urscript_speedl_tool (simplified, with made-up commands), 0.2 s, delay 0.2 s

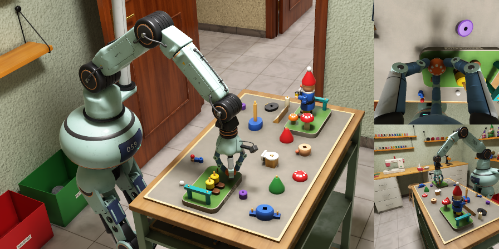R 56 1061 1431, 0 100 2, -88 1 -48, 32, tips 0 -24 146, 21 12 146, -21 11 146. Base. Camera 1126, -5 52 86, 100 9 0

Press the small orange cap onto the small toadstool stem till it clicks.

speedl(in_tool([0.000, 0.000, -0.003, 0.00, 0.00, 0.00]), a=5)
rq_move(184)
set_thumb([0.000, -0.029, 0.001])
set_index([0.023, 0.012, 0.002])
set_middle([-0.023, 0.012, 0.001])
set_base([0.000, 0.000, 0.00])
